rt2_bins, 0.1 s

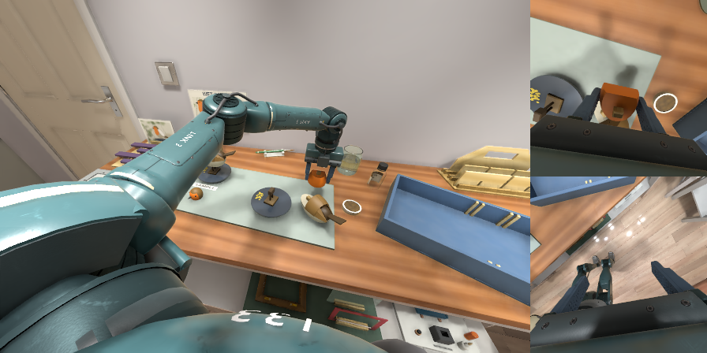R 354 -325 319, 0 0 -100, 0 -100 0, 110. L 600 187 97, 0 1 -100, 37 -93 -1, 62. Base. Head 36 39. Camera 99 51 491, 63 46 -62, 59 -81 0

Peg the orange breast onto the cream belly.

0 128 128 128 128 128 128 0 125 128 131 128 128 89 139 128 128 128 128 128
